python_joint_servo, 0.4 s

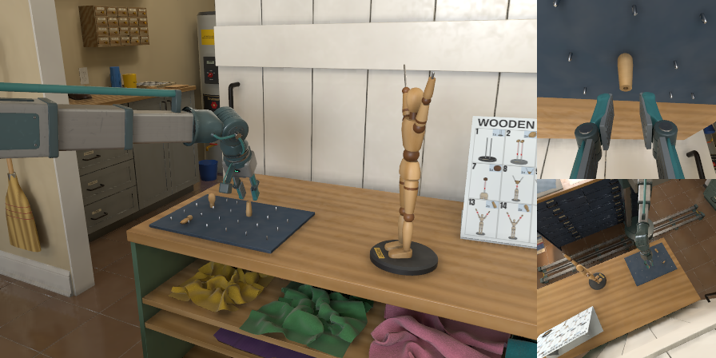R joints 27 83 114 115 20 -60 -43, 771 -291 72, 49 9 -87, -17 99 0, 25. Torso joints 703. Base. Camera -230 -880 474, 84 45 -30, 46 -89 -2
arm.servo_j([0.472, 1.449, 0.114, 0.115, 0.357, -1.045, -0.758])
arm.gripper.move(0.025)
torso.move(0.703)
base.move(0.000, 0.000, 0.000)

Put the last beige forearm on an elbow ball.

arm.servo_j([0.471, 1.403, 0.116, 0.116, 0.357, -0.999, -0.776])
